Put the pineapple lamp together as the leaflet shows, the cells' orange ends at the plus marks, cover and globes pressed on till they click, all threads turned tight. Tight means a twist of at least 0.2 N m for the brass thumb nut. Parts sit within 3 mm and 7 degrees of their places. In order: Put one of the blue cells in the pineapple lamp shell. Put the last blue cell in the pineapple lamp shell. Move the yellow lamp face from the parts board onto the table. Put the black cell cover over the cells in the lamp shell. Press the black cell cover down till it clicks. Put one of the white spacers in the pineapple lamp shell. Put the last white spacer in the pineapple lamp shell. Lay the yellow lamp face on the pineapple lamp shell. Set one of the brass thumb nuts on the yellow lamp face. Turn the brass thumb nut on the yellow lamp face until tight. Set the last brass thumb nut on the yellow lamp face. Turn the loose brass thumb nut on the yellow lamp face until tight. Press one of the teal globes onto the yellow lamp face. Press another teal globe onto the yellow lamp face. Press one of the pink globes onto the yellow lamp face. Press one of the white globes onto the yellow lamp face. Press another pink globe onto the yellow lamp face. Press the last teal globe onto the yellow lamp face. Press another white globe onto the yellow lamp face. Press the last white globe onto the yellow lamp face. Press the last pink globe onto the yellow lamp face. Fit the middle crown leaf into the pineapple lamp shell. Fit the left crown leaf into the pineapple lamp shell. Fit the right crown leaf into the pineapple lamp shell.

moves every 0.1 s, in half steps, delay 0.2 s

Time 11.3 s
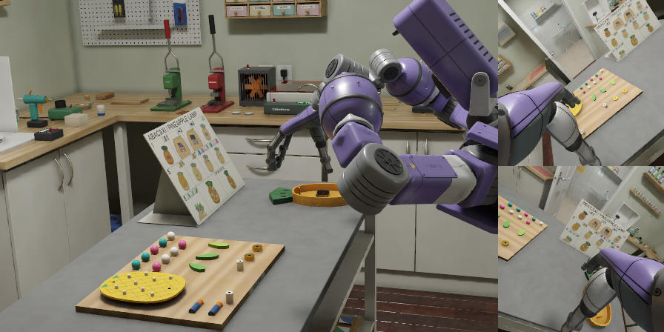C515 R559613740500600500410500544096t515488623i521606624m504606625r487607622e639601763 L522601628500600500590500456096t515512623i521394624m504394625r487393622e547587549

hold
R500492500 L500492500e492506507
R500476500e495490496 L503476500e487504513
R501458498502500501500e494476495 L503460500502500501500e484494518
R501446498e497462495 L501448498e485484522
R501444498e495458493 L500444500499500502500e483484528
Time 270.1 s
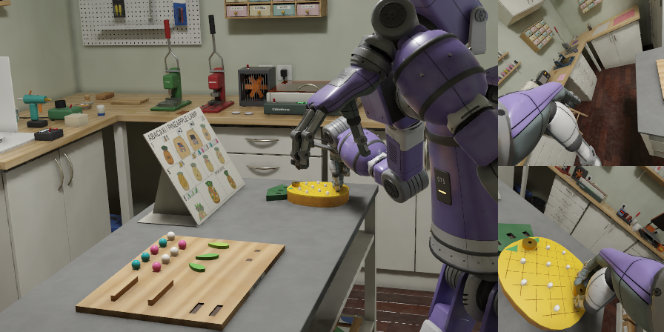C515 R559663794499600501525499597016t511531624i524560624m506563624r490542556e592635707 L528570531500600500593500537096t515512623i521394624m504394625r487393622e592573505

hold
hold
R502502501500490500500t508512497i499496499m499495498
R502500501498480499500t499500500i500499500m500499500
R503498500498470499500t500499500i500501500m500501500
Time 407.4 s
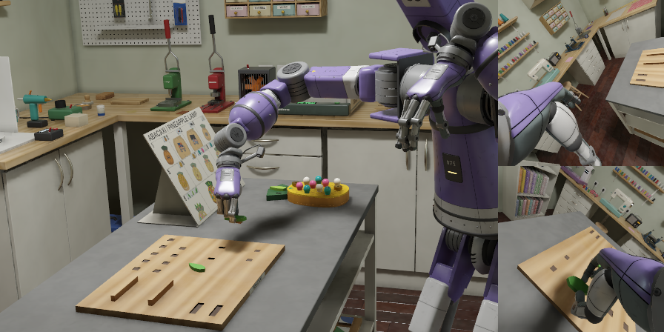C515 R485657705499600500486500401008t518530606i518562608m506545564r490542557e532579778 L576578582500600500580500559096t515512623i521394624m504394625r487393622e643581570

R561500622501514498500r500500499e615498568
R553500626500508497500e613506554
R545500627500502497500e606512540
R539502635501496498500
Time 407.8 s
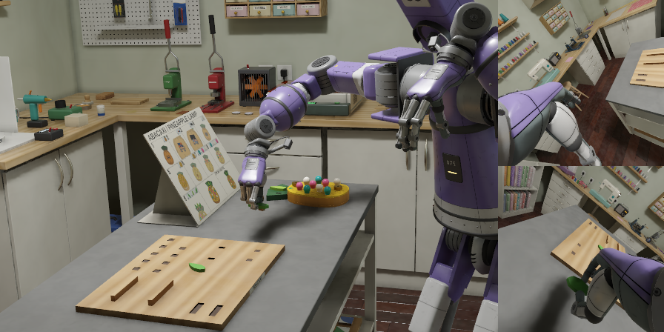C515 R499656729499600500472500404008t518530607i518562608m506545563r490543556e556578796 L576578582500600500580500559096t515512623i521394624m504394625r487393622e643580570

R530502636501490498500
R522502637501484498500
R515500636501480498500
R509500637501478498500
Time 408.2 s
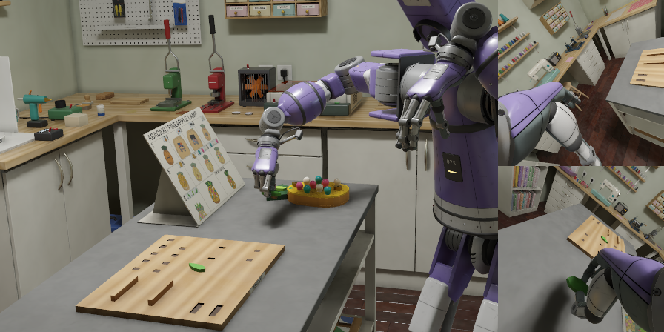C515 R508656756499600500473500404008t518530607i518562608m506545563r490543556e575581802 L576578582500600499580500559096t515512623i521394624m504394625r487393622e643580570

R507504633501476498500
R505512626501476498500
R503524612501478498500
R503538599503480500500
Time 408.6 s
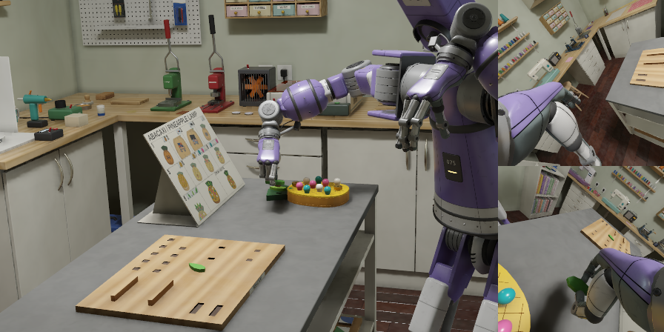C515 R511657784500600499487499401008t518530607i518562608m506545563r490543556e578583802 L576578582500600499580500559096t515512623i521394624m504394625r487393622e643580570

R500544571503486500500
R497546539503492500500
R495538516
hold
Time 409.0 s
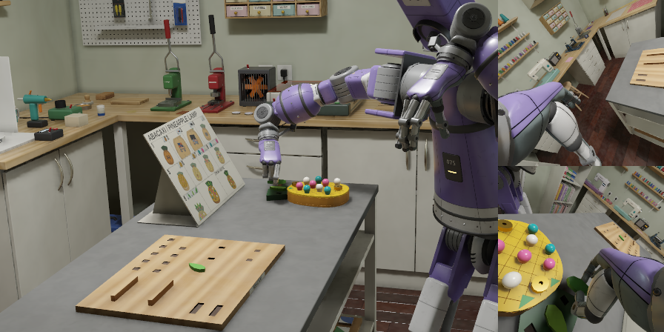C515 R513664803500600499500499400008t518530607i518562608m506545563r490543556e569588800 L576578582500600499580500559096t515512623i521394624m504394625r487393622e643580570

R499504502t500504498i501494498
Rt500502498i501496498
Rt499501499m500500502r500500502
R497502500m500499503r500499503
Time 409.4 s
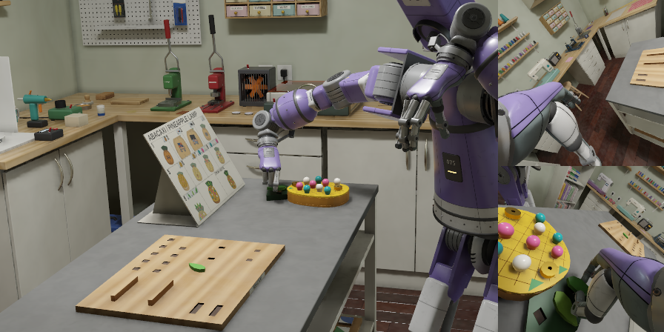C515 R512669805500600500502500400008t518530607i518562608m506545563r490543556e565590798 L576578582500600499580500560096t515512623i521394624m504394625r487393622e643580570

R496504502497498498500e486514492
R494506501e485518490
R497508500500498497500e493518492
R500508500e498514496
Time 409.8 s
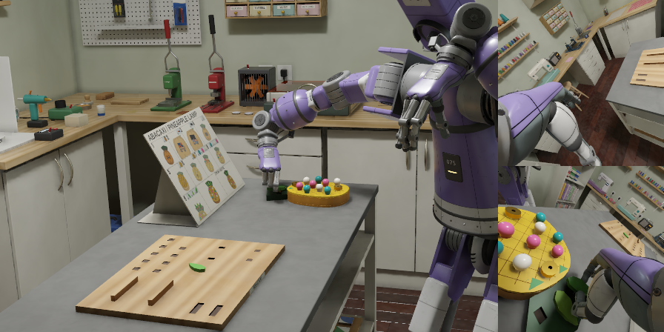C515 R512669805500600500502500400008t517530607i518562608m506544565r490542558e564591798 L576578582500600499580500560096t515512623i521394624m504394625r487393622e643580570

R500506500e500512497
R500506500500500500500e502510497
Re501510498
R503504500
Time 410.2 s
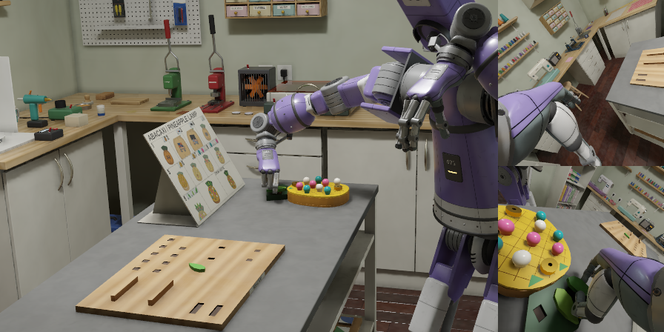C515 R512671806502600499503499400008t517530607i518562607m506544566r490542558e563594797 L576578582500600499580500560096t515512623i521394624m504394625r487393622e643580570

Rt500502499m500500501
R500504500m500501500
R500504500t501503498i501495498m500501499r500501499
Rt501504498i501494498m500501498r500501498
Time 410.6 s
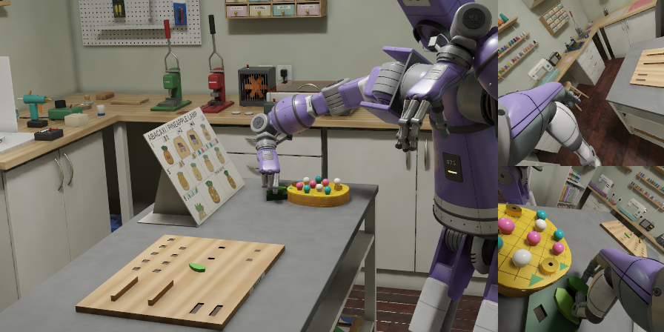C515 R512671805502600499503499400008t517530607i518562607m506544566r490542558e563595796 L576578582500600499580500559096t515512623i521394624m504394625r487393622e643580570

R500500500500500500500m500500498
Rm500500498
hold
hold
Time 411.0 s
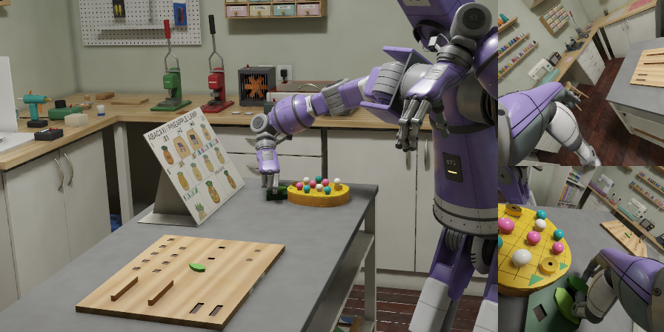C515 R511671805502600500503500400008t517530607i518562608m506545564r490543557e563595796 L576578582500600499580500560096t515512623i521394624m504394625r487393622e643580570

Rt500502499i500496499
Rt500501500i500499500
Rt500499500i500501500
Rt500498500i500502500
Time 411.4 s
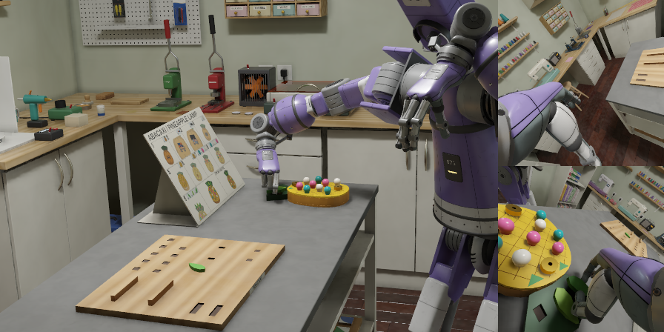C515 R511671805502600500503499400008t518530607i518562608m506545563r490543557e563595796 L576578582500600499580500560096t515512623i521394624m504394625r487393622e643580570

Rt500497500i500502499
Rt500496501i500502500
Rt500496501i500503500
Rt500496500i500502500
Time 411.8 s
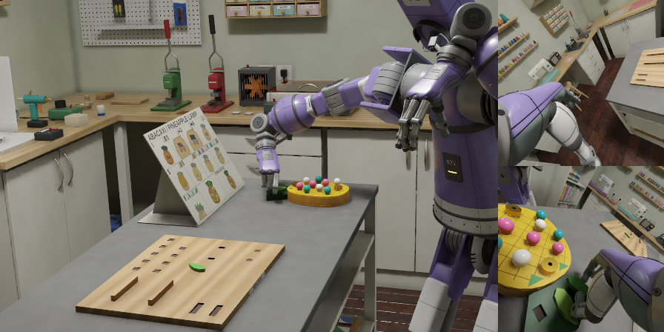C515 R511671805502600499503499400011t518529606i518564608m506545563r490543557e563595796 L576578582500600499580500560096t515512623i521394624m504394625r487393622e643580570

Rt500496500
hold
hold
Rt500498501
hold
